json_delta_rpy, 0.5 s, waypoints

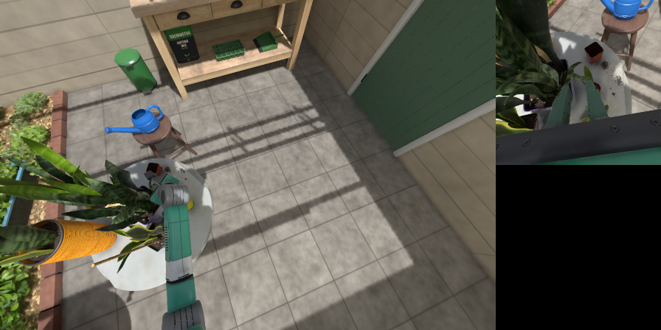R 409 394 837, 30 67 -68, 91 -41 0, 23. Camera 256 3 1527, 36 2 -93, 5 -100 0

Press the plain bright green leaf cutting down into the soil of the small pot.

{"arm": {"position": {"x": -9.4, "y": 4.1, "z": 3.2}, "rotation": {"roll": -4.2, "pitch": 1.6, "yaw": -15.4}, "grip": 0.00}}
